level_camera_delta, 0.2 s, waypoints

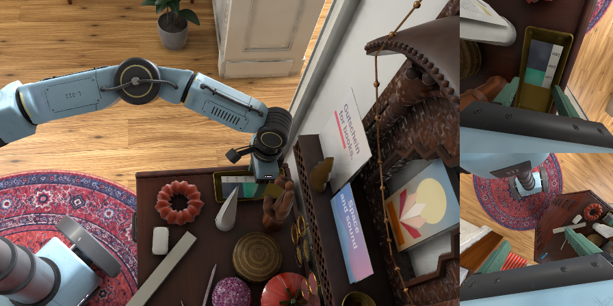R -338 570 134, 0 100 0, 62 0 78, 110. L 156 948 415, -6 98 -17, -9 16 98, 67. Camera 987, 9 88 46, 100 -10 0

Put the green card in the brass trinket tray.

R500500500 L487428514499500500500
